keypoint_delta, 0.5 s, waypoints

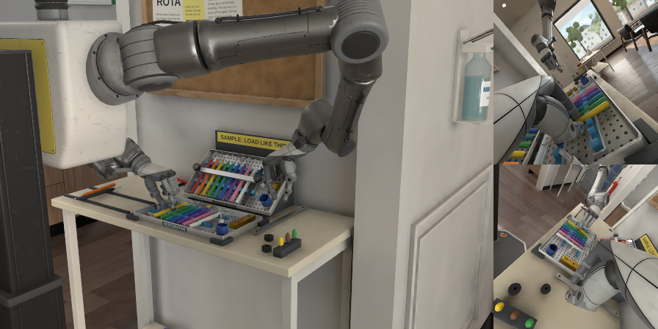R 75 429 1345, 0 100 0, -80 0 60, 6, tips 16 33 134, 18 62 135, 7 48 68, -11 46 60. L -228 516 1524, 37 89 -26, -72 45 53, 0, tips 17 -40 134, 17 -62 135, 7 -49 68, -11 -47 60. Camera 545, 0 25 97, 100 1 0

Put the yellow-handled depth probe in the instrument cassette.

R500500500496500503503500497t500500500i500500500m500500500r500500500 L500503500497502502504498497t501489497i502510497m500501500r500501500
